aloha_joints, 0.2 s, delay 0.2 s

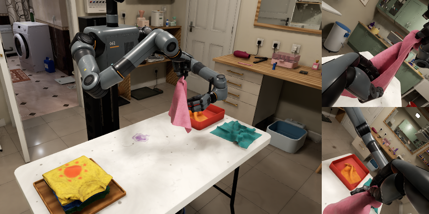R joints 54 32 -26 106 88 -86 -30, 530 26 372, 8 17 -98, -13 98 16, 0, tips 18 44 121, 24 56 124, 6 54 123, -14 43 57. L joints 46 42 -42 67 139 -78 -9, 541 64 222, -74 -63 -24, -64 76 0, 22, tips 17 -27 124, 25 -66 124, 6 -66 124, -13 -40 67. Torso joints 668. Base. Camera 1191 -862 735, -60 68 -43, 74 67 4
[0.809, 0.727, -0.731, 1.171, 2.430, -1.362, -0.151, 0.23, 0.017, -0.027, 0.124, 0.025, -0.066, 0.124, 0.006, -0.066, 0.124, -0.013, -0.040, 0.067, 0.951, 0.550, -0.445, 1.849, 1.533, -1.509, -0.531, 0.00, 0.018, 0.044, 0.121, 0.024, 0.056, 0.124, 0.006, 0.054, 0.123, -0.014, 0.043, 0.057, 0.668, 0.000, 0.000, 0.000]

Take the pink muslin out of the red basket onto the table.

[0.796, 0.733, -0.732, 1.203, 2.428, -1.342, -0.144, 0.23, 0.017, -0.028, 0.124, 0.025, -0.066, 0.124, 0.006, -0.066, 0.125, -0.013, -0.040, 0.067, 0.952, 0.550, -0.446, 1.850, 1.533, -1.509, -0.530, 0.00, 0.019, 0.055, 0.116, 0.023, 0.047, 0.121, 0.006, 0.049, 0.120, -0.013, 0.043, 0.056, 0.668, 0.000, 0.000, 0.000]
